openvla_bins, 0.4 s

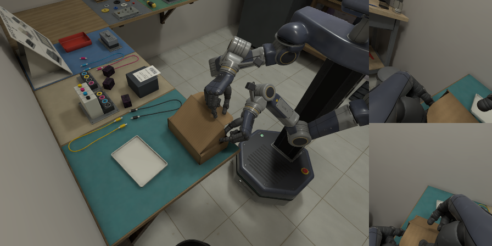R 126 -36 761, 6 92 39, -77 29 -57, 17, tips 15 24 124, 15 69 126, 7 43 75, -10 40 66, -21 39 60. L 139 54 788, -86 44 26, -21 -77 61, 0, tips 15 -39 125, 16 -53 125, 7 -45 62, -10 -43 56, -22 -42 51. Base. Camera 1562, 1 -62 -78

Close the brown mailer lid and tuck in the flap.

128 129 129 129 128 128 47 128 128 128 128 128 128 128 128 128 128 128 128 128 128 128 128 128 128 128 128 128 1 127 128 127 128 128 128 128 128 128 128 128 128 128 128 128 128 128 128
